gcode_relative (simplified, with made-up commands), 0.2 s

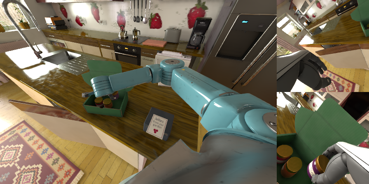R 519 -128 137, 18 -10 -98, 85 -49 21, 50, tips 16 14 124, 21 79 125, 4 79 125. L 372 429 305, 0 0 -100, -100 0 0, 22, tips 15 -28 124, 21 -66 125, 4 -65 125. Base. Head -32 43. Camera 96 -44 520, 63 -39 -68, -52 -85 0

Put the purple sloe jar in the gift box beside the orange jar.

T1 G91 G1 X-1.0 Y-1.6 Z-28.9 A0.0 B0.0 C0.0 S35.2
T2 G91 G1 X0.0 Y0.0 Z0.0 A0.0 B0.0 C0.0 S22.2
